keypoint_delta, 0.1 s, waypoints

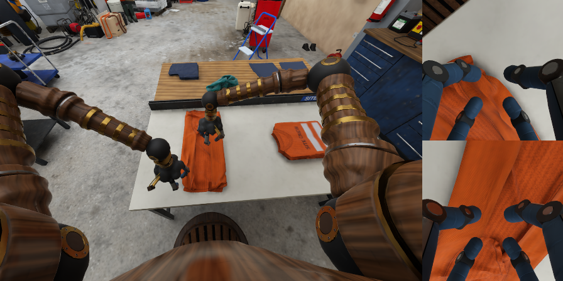R -2 697 506, 0 100 1, -95 0 32, 49, tips 0 -35 179, 34 0 179, 0 34 179, -35 0 179. L -186 711 260, 0 100 0, -96 0 -28, 49, tips 0 34 179, 34 0 179, 0 -34 179, -35 0 179. Base. Head -5 55. Camera 813, 0 82 57, 100 0 0

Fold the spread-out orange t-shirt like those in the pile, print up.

R540498456498500504503500491t500500500i500500500m500500500r500500500 L502502500502499504495500495t500500500i500500500m500500500r500500500 B500500500 E499500
